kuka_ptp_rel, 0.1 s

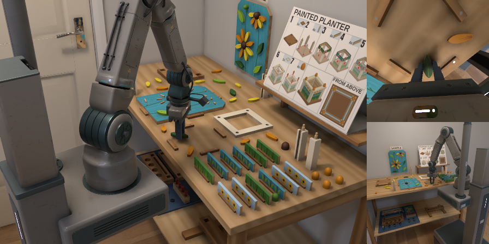R joints -23 23 0 134 0 22 75, 392 140 22, 1 1 -100, -79 -61 -1, 25. Torso joints 469. Base. Camera -302 -877 739, 50 72 -48, 82 -57 -1

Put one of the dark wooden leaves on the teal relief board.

PTP_REL {A1 -0.55, A2 -1.46, A3 -0.06, A4 -1.69, A5 -0.23, A6 3.31, A7 0.20}
GRIP(0.0)
